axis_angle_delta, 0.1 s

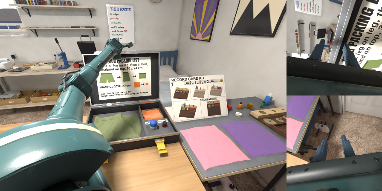R 443 -243 1071, 67 1 -74, 0 -100 -2, 36. L 505 838 1208, 48 84 -26, -13 -23 -97, 48. Base. Head 50 28. Camera 88 70 1338, 57 68 -47, 77 -64 0

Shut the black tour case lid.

right position: 0.0 0.0 0.0
left position: 0.2 0.4 -0.1
base: 0.0 0.0 0.0
head: -0.1 0.0
